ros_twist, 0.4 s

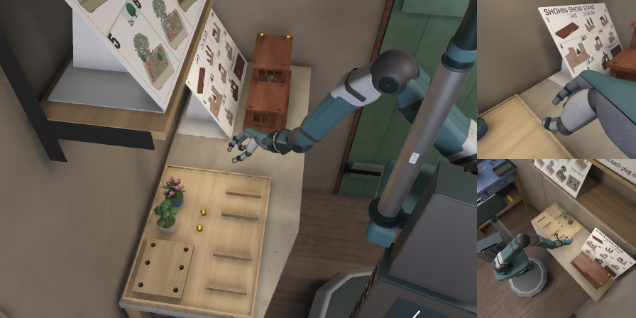R 54 644 952, -51 57 -65, 74 67 0, 18, tips 15 24 124, 15 69 125, 6 44 74. Base. Camera -757 280 2010, 58 25 -77, 39 -92 0

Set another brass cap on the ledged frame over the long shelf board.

twist: {linear: {x: -0.115, y: -0.001, z: -0.056}, angular: {x: -0.01, y: 0.00, z: 0.15}}
gripper: {position: 0.018}
thumb: {thumb_x: 0.000, thumb_y: 0.000, thumb_z: 0.000}
index: {index_x: 0.000, index_y: 0.000, index_z: 0.000}
middle: {middle_x: 0.000, middle_y: 0.000, middle_z: 0.000}
cmd_vel: {linear: {x: 0.000, y: 0.000}, angular: {z: 0.000}}
